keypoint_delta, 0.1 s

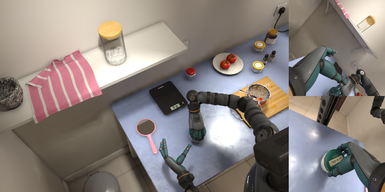R 205 1280 685, 4 100 7, 15 6 -99, 85, tips 16 -2 126, 21 98 126, 4 98 125, -13 94 122, -28 94 107. L 68 1097 519, 26 0 96, 96 -1 -26, 96, tips 15 12 123, 21 -106 124, 4 -106 125, -13 -107 122, -28 -104 102. Camera 1351, -6 81 59, 100 7 0

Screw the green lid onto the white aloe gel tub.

R501505501502500485498498514t502551495i498469500m501485500r501494501l500501499 L500500500
